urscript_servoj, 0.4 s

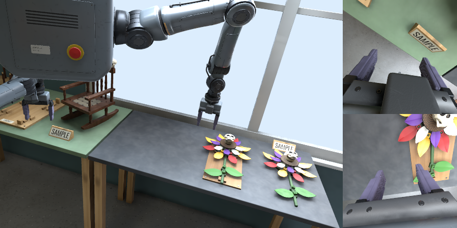R joints 33 119 -92 118 -32 1 -66, 112 -599 182, 0 0 -100, -43 -90 0, 66. L joints -25 16 -24 132 14 -103 15, 250 170 123, 0 0 -100, 0 -100 0, 94. Torso joints 510. Base. Camera -874 -181 739, 87 -21 -45, -17 -98 13
servoj([0.5834, 2.0849, -1.5994, 2.0516, -0.5555, 0.0199, -1.1546]) # right
rq_move(77) # right
servoj([-0.4281, 0.2785, -0.4257, 2.3002, 0.2467, -1.8039, 0.2609]) # left
rq_move(0) # left
set_torso([0.510])
set_base([0.000, 0.000, 0.0000])

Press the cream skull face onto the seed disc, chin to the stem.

halt
